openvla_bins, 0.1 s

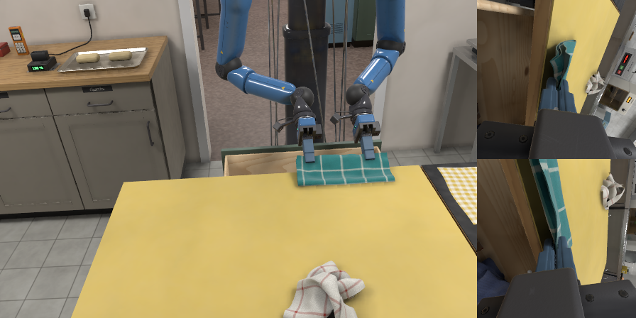R 214 4 1287, 3 90 -44, -6 -44 -89, 6. L 391 -5 1283, 3 90 -44, -6 -44 -90, 4. Base. Camera 1547, -7 -84 -54

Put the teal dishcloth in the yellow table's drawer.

128 119 125 132 128 128 18 128 118 125 134 129 127 0 128 128 128
